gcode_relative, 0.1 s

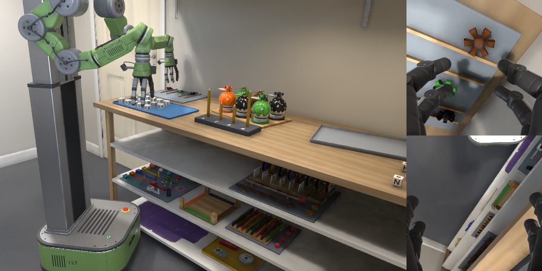R 349 -168 160, 0 0 -100, 0 100 0, 126, tips 18 -74 147, 18 74 147, -18 74 147, -18 -74 147. L 284 743 81, 14 -3 -99, 16 99 -1, 54, tips 19 35 147, 18 -35 146, -18 -35 147, -18 35 147. Base. Camera 740 -1482 478, -10 94 -33, 99 12 4

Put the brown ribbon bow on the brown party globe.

T2 G91 G1 X-0.3 Y0.7 Z-0.5 A0.0 B0.0 C0.0 S54.8
